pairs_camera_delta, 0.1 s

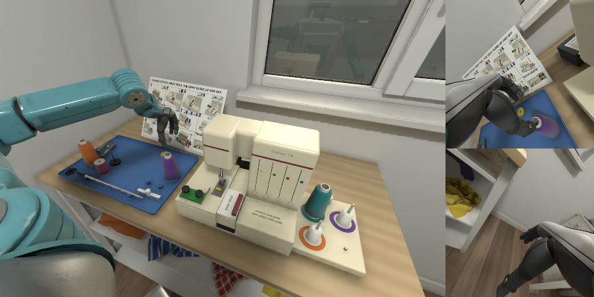R 441 614 284, 0 80 60, 68 -44 59, 96, tips 15 -12 123, 21 106 124, 4 106 125. L -180 -40 632, 0 80 59, -19 58 -79, 59, tips 15 -10 124, 24 -84 125, 6 -84 125. Base. Head 43 37. Camera 1340, 0 -80 -60

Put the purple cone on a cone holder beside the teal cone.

R: position x=+0 y=+0 z=+0 | L: position x=-16 y=+28 z=+16 rotation rx=+0.3 ry=-2.1 rz=-2.2 grip=-1 thumb thumb_x=+0 thumb_y=+0 thumb_z=+0 index index_x=+0 index_y=+0 index_z=+0 middle middle_x=+0 middle_y=+0 middle_z=+0
